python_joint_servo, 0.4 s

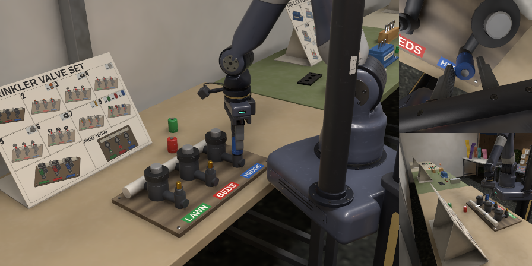R joints -40 27 123 0 30 146, 276 185 86, 0 0 -100, 96 -28 0, 38. Torso joints 541. Base. Camera -671 701 646, 82 -36 -44, -42 -91 -5
arm.servo_j([-0.705, 0.472, 2.139, 0.003, 0.530, 2.557])
arm.gripper.move(0.038)
torso.move(0.541)
base.move(0.000, 0.000, 0.000)

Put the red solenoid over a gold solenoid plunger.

arm.servo_j([-0.699, 0.372, 2.063, 0.001, 0.706, 2.380])
